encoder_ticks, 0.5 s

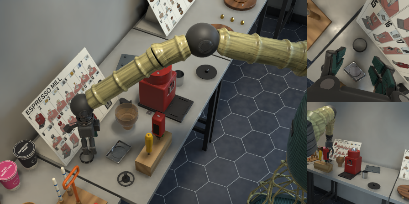R joints 110 -12 21 52 -19 -60 13, 942 90 106, -1 -1 -100, 26 -96 0, 75. Torso joints 640. Base. Camera 485 972 1452, 14 -64 -75, -98 -21 0
3301,1913,2288,2642,1837,1365,2194,75,640,0,0,2048

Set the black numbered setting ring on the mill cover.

3215,1884,2252,2528,1853,1349,2278,75,641,0,0,2048
